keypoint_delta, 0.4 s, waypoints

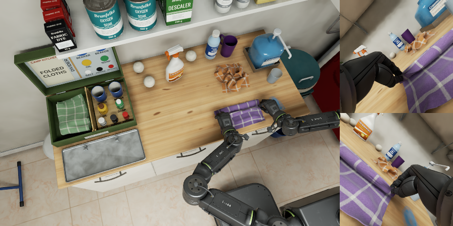R 489 1132 489, -19 87 45, -35 -49 80, 0, tips 10 32 105, 18 40 105, 2 41 105, -11 38 102, -24 40 92. L 282 1132 426, -9 87 48, 15 49 -86, 0, tips 14 -28 104, 18 -40 105, 7 -41 106, -10 -39 103, -23 -39 91. Base. Camera 2077, 1 93 37, 100 -1 0

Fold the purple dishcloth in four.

R503506492500501497497496504t505528487i498485493m503493496r500501500l500500500 L502506491501499502501498502t502475489i498516492m497509495r500500500l500499500 B500500500
